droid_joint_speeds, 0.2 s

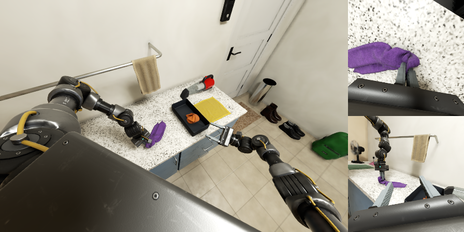R joints 41 14 -48 44 -63 48 157, 539 -10 442, 0 100 9, 93 -3 38, 70. L joints 66 56 -123 111 -31 -30 -158, 354 355 291, 13 -9 -99, -94 31 -16, 5. Torso joints 941. Base. Head 25 52. Camera 118 32 1043, 56 26 -79, 42 -91 0

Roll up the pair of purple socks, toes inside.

[0.00, 0.00, 0.00, 0.00, 0.00, 0.00, 0.00, 0.37, -0.10, -0.02, -0.03, -0.07, 0.06, -0.01, -0.07, 0.97, 0.000, 0.000, 0.000, 0.00, 0.00, 0.00]
